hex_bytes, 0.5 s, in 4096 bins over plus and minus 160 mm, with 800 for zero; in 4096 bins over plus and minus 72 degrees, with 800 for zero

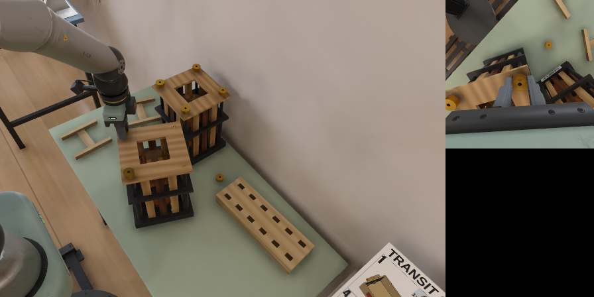R -226 708 615, 0 100 0, -3 0 100, 25. Base. Camera 985, 5 78 62, 100 -6 0

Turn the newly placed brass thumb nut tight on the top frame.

8008008008007FEE92DC6800800800
